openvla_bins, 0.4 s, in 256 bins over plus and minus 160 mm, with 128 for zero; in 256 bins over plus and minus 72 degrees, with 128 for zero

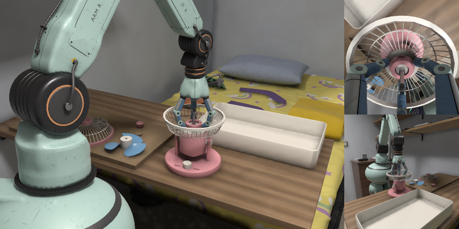R 67 22 1125, 0 91 41, -4 41 -91, 59, tips 0 -37 146, 33 19 146, -32 19 146. Base. Camera 628, 0 -91 -41

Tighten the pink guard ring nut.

128 128 128 128 85 109 106 128 128 128 127 128 128 128 128 128 128 128 128
